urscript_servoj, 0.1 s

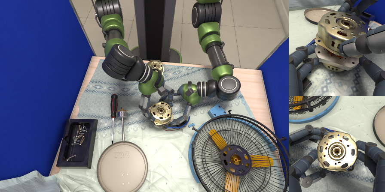R joints -21 25 85 47 -93 66, 622 100 89, 44 35 -83, 67 -74 4, 70, tips 0 -44 145, 12 43 147, -12 43 147. L joints 13 12 77 75 -103 15, 611 125 35, 61 -69 -40, -72 -69 9, 68, tips 0 46 145, 12 -45 147, -12 -33 146. Torso joints 528. Camera 851 98 641, -45 -10 -89, -14 99 -4
servoj([-0.3717, 0.4305, 1.4899, 0.8131, -1.6223, 1.1483]) # right
rq_move(113) # right
set_thumb([0.000, -0.044, 0.145]) # right
set_index([0.012, 0.043, 0.147]) # right
set_middle([-0.012, 0.043, 0.147]) # right
servoj([0.2336, 0.2125, 1.3439, 1.3078, -1.7894, 0.2696]) # left
rq_move(117) # left
set_thumb([0.000, 0.046, 0.145]) # left
set_index([0.012, -0.045, 0.147]) # left
set_middle([-0.012, -0.033, 0.146]) # left
set_torso([0.528])

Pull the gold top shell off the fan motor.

servoj([-0.3720, 0.4330, 1.4894, 0.8149, -1.6244, 1.1504]) # right
rq_move(143) # right
set_thumb([0.000, -0.004, 0.134]) # right
set_index([0.012, 0.011, 0.141]) # right
set_middle([-0.012, 0.010, 0.140]) # right
servoj([0.2364, 0.2092, 1.3517, 1.3100, -1.7945, 0.2861]) # left
rq_move(147) # left
set_thumb([0.000, 0.006, 0.134]) # left
set_index([0.012, -0.012, 0.140]) # left
set_middle([-0.012, -0.004, 0.137]) # left
